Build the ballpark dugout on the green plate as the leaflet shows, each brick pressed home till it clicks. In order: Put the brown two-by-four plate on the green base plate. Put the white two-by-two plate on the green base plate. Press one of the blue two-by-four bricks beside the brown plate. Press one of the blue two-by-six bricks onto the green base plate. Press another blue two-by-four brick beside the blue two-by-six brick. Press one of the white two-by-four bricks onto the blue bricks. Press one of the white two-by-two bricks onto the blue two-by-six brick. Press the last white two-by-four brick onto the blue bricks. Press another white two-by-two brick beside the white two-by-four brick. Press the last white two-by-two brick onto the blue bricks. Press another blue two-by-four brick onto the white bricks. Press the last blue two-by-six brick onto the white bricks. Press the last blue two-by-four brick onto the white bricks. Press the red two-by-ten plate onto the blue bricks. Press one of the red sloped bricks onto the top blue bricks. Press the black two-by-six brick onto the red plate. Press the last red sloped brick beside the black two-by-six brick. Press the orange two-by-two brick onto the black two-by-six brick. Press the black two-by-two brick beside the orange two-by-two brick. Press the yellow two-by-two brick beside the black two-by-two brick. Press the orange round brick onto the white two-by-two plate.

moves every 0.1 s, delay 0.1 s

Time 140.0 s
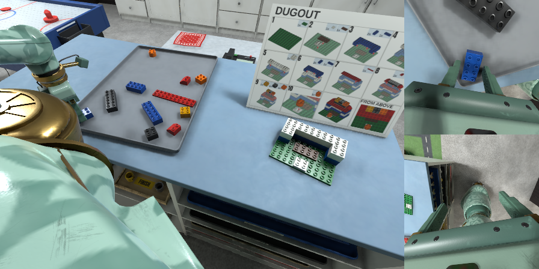C551 R589539201499600500503500400110e596516137 L403606355500600499564499423046e381523292 E550551

L500501500501499500460
L500500499501500500460
L500500499500500500469
hold
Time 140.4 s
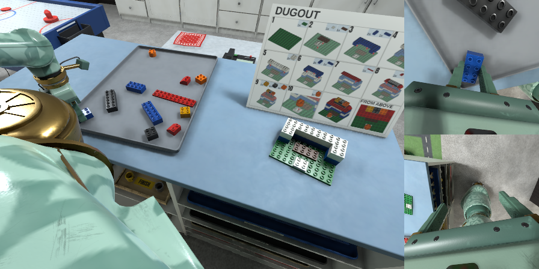C551 R589539201499600500503500400110e596516137 L403607355500600500565500424030e381523292 E550551

hold
hold
L499499500
L499496500
L500491500
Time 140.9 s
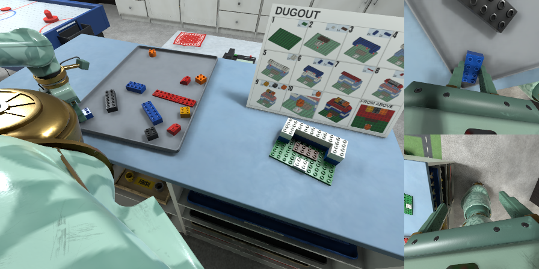C551 R589539201499600500503500400110e596516137 L403607355500600500565500424030e381523292 E550551

L504485499e500496497
L509482498
L519486496500499500500
L532491494
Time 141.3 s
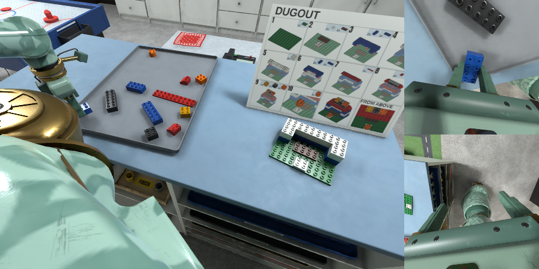C551 R589539201499600500503500400110e596516137 L406600354500600500565500424030e381521291 E550551

L545495492500498500500e505494514
L555498490e506497521
L560498489500498499500e509497527
L563496488499497499500e513499534
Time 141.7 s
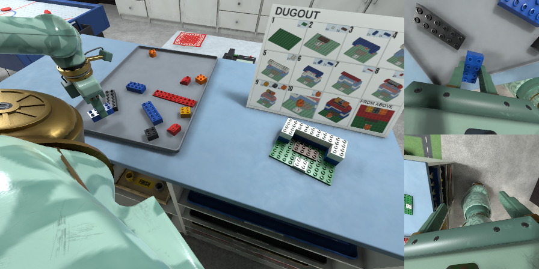C551 R589539202499600500503500400110e596516137 L427599350499600500567501426030e384518297 E550551

L565495487499497499500e517504540
L565495488500497499500e522510545
L565494488500497499500e526517548
L565493487500497499500e532526550
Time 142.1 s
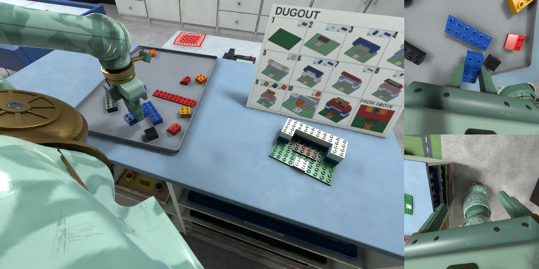C551 R589539201499600500503500400110e596516137 L456596345499600500571500429030e391519314 E550551

L564494487500497499500
L564494488500497500500
L565494488499497500500
L565495488500497499500
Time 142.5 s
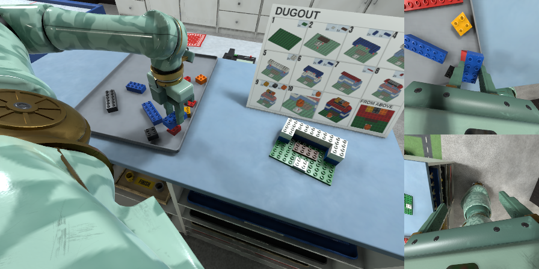C551 R589539201499600500503500400110e596516137 L485594339499600500574500432030e409534336 E550551

L564496488500497499500e570531528
L565496487500497499500
L565497487501497499500
L564499487501497499500
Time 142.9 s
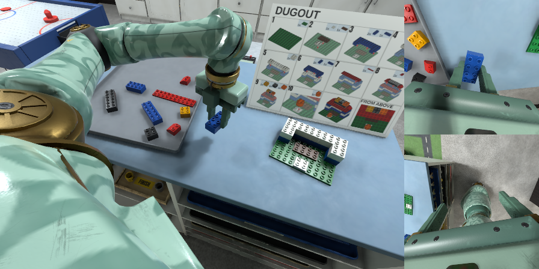C551 R589539201499600500503500400110e596516137 L513592334499600499576500436030e440549350 E550551

L564500487500497499500
L564501488500497499500e565506492
L564502488500497499500e563506486
L564503488500497499500e560504481
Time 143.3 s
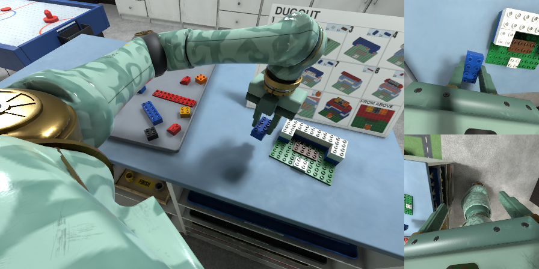C551 R589539201499600500503500400110e596516137 L542592328499600499579501439030e471552349 E550551

L564503488e558503475
L563503488501497498500e556502470
L560502489501497498500e552500466
L554502491500498498500
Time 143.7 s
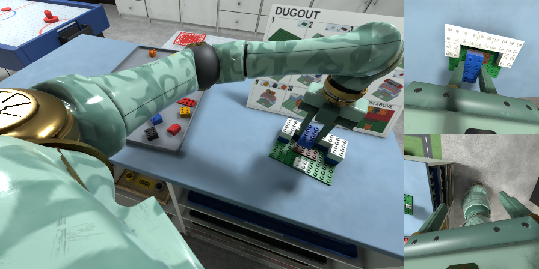C551 R589539201499600500503500400110e596516137 L570593323499600499582501442030e498552338 E550551

L542501493501498498500
L530500495501498499500
L518500498
L509501500
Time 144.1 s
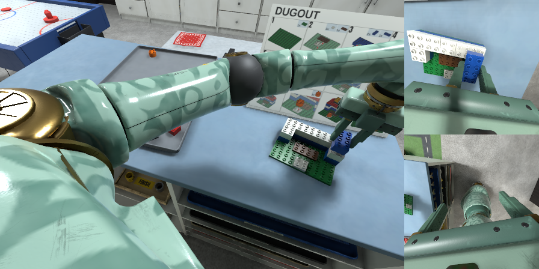C551 R589539201499600500503500400110e596516137 L587594319499600499583501444030e515550324 E550551

hold
hold
hold
hold
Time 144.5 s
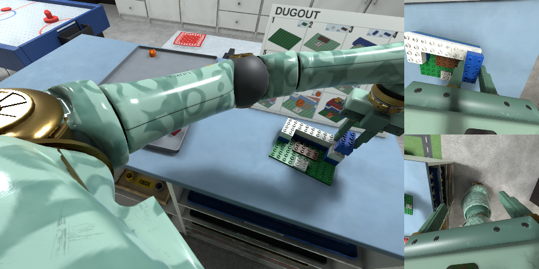C551 R589539201499600500503500400110e596516137 L589594320500600500583500444030e517549322 E550551

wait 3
L498499500
hold
L499500500
L500500500
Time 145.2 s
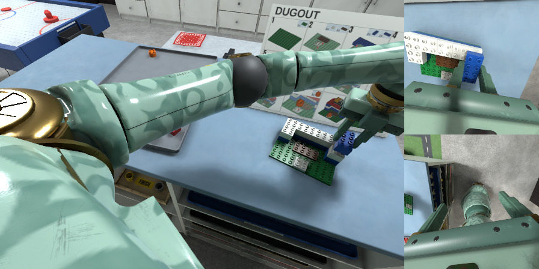C551 R589539201499600500503500400110e596516137 L588594320500600500583500445030e517549322 E550551

hold
L500501500500499499500
L501503501
L500504501
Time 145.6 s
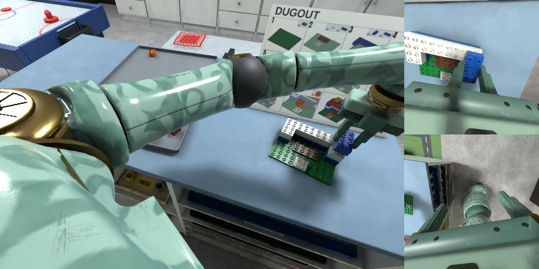C551 R589539201499600500503500400110e596516137 L589595320500600500584500445030e517550322 E550551

L500504500
L499504500
L499504500
L500506500
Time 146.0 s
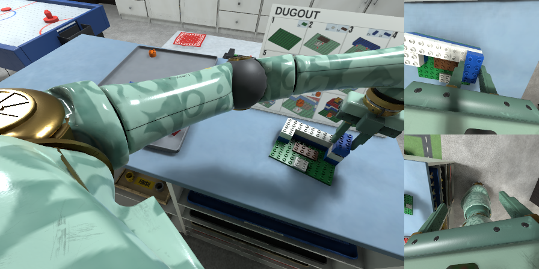C551 R589539201499600500503500400110e596516137 L589597320500600500584500445030e517551322 E550551

L500509500
L500512500
L499514500
L499512500
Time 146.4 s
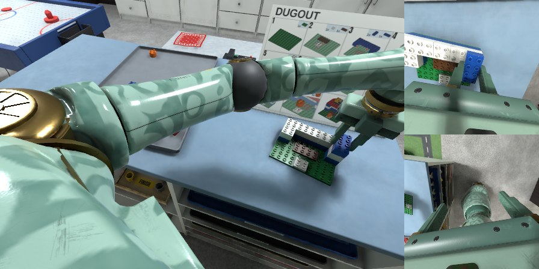C551 R589539202499600500503500400110e596516138 L589598320501600500584500445030e517551322 E550551

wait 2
L499506500
L499500500500500501510
L499499500
hold
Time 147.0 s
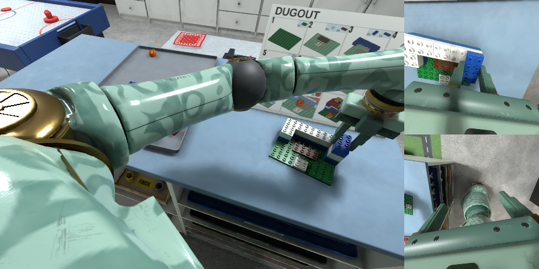C551 R589539201499600500503500400110e596516137 L589597320500600500584500445032e517551322 E550551

hold
hold
hold
L500498499
L500493499
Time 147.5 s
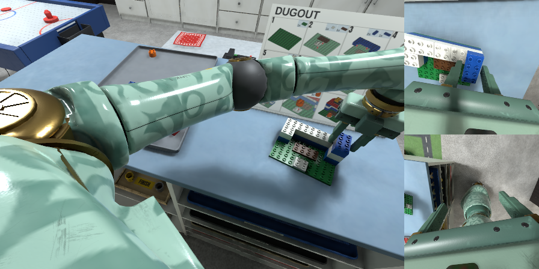C551 R589539201499600500503500400110e596516137 L589597320500600500584500445040e517551322 E550551

L499487500
L496486501500501500500
L491488502500503500500
L481492505500508500500
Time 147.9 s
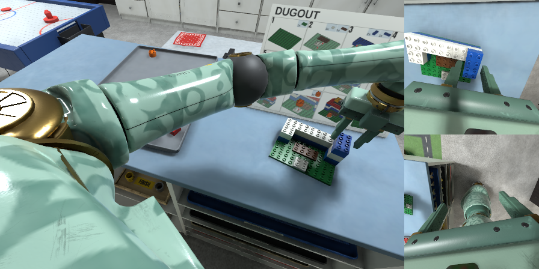C551 R589539201499600500503500400110e596516137 L588593320500600500583500445040e517549323 E550551

L471496509500513500506
L458499513500518500500
L447498516499523500500
L440497518499526501500e448510532
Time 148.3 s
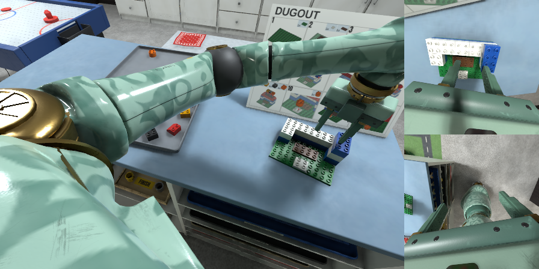C551 R589539201499600500503500400110e596516137 L576591324501600501571500430046e505551334 E550551

L436497518500528502500e445509528
L436497518500528501500e442507523
L436499519500528501500e440506517
L435502519500528502500e439506511
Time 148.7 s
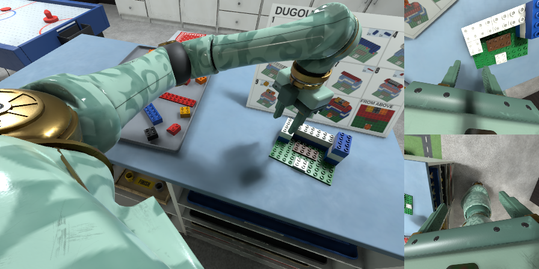C551 R589539201499600500503500400110e596516137 L549589332502600500537500407046e480555346 E550551

L435506519500528502500e436502507
L436510519500528502500
L436512519500528502500
L436514519500528501500
